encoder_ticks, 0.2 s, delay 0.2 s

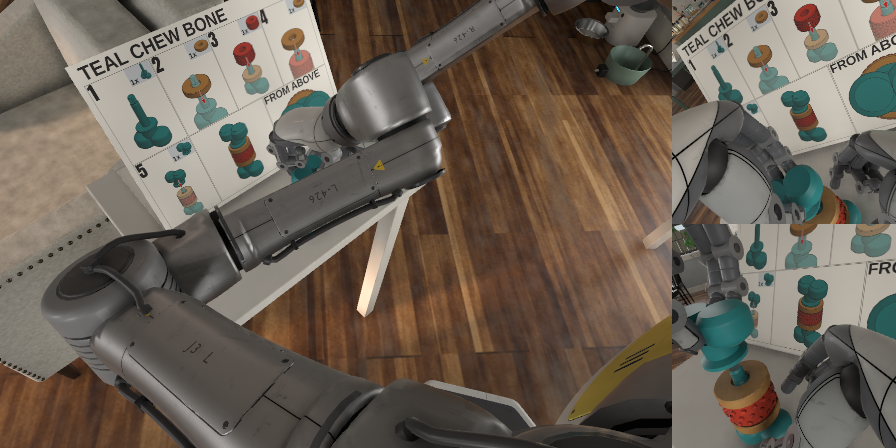R joints 81 30 -118 75 -126 -18 -83, 581 59 42, -35 65 -67, 88 47 0, 30, tips 13 19 134, 16 84 135, 7 47 80, -11 44 71. L joints 53 33 -70 121 27 -115 115, 569 86 149, 0 0 -100, -85 -52 0, 26, tips 15 -28 134, 25 -69 136, 7 -70 135, -11 -47 60. Torso joints 725. Base. Camera 179 313 691, 43 -33 -84, -53 -84 6
2966,2390,710,2896,618,1847,1099,30,13,19,134,16,84,135,7,47,80,-11,44,71,2655,2420,1252,3422,2360,734,3353,26,15,-28,134,25,-69,136,7,-70,135,-11,-47,60,725,0,0,2048

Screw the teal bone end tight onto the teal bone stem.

2929,2365,736,2874,622,1862,1069,20,14,25,134,16,76,135,7,47,80,-11,43,72,2660,2419,1230,3405,2363,748,3378,11,16,-47,129,25,-60,133,6,-62,132,-11,-47,60,725,0,0,2048
